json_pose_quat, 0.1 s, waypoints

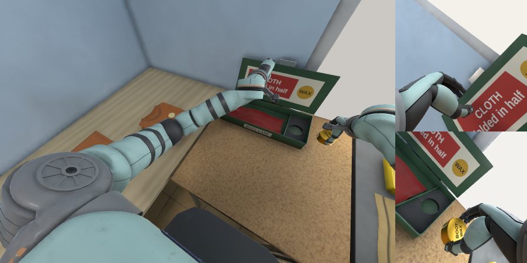R 620 -183 87, 0 0 -100, 100 -2 0, 49, tips 14 8 105, 18 69 105, 3 69 105. L 719 91 208, 71 -2 -70, -70 1 -71, 28, tips 13 -19 105, 17 -60 106, 4 -60 105. Base. Camera 146 41 548, 48 36 -80, 51 -86 -8
{"right": {"position": [0.620, -0.183, 0.087], "rotation": [0.002, 0.714, 0.700, 0.001], "gripper": 0.049, "thumb": [0.014, 0.008, 0.105], "index": [0.018, 0.069, 0.105], "middle": [0.003, 0.069, 0.105]}, "left": {"position": [0.719, 0.091, 0.208], "rotation": [0.269, -0.647, 0.657, -0.279], "gripper": 0.028, "thumb": [0.013, -0.019, 0.105], "index": [0.017, -0.060, 0.106], "middle": [0.004, -0.060, 0.105]}, "base": [0.000, 0.000, 0.000]}

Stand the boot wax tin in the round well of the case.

{"right": {"position": [0.634, -0.154, 0.087], "gripper": 0.034, "thumb": [0.013, 0.025, 0.103], "index": [0.018, 0.059, 0.104], "middle": [0.004, 0.061, 0.104]}, "left": {"position": [0.719, 0.092, 0.208]}}
